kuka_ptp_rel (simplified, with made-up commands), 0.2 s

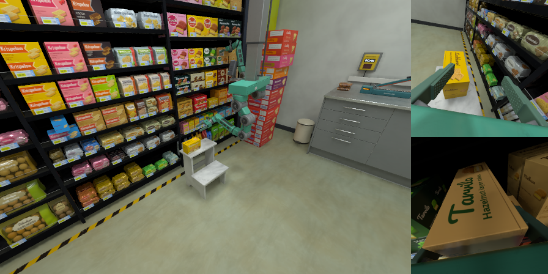R joints 23 98 35 27 157 111 -41, 604 -436 1413, 93 -15 -35, -16 -99 0, 104. L joints -11 -43 37 111 87 93 40, 395 378 698, 48 81 -34, 86 -51 0, 104. Torso joints 12. Base. Camera -673 1633 1484, 54 -69 -48, -80 -60 -3

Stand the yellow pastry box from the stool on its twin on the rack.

R: PTP_REL {A1 1.35, A2 -5.79, A3 7.65, A4 3.36, A5 -2.72, A6 7.59, A7 -3.24}
L: PTP_REL {A1 -2.96, A2 2.22, A3 -1.77, A4 -4.92, A5 -6.93, A6 7.49, A7 4.29}
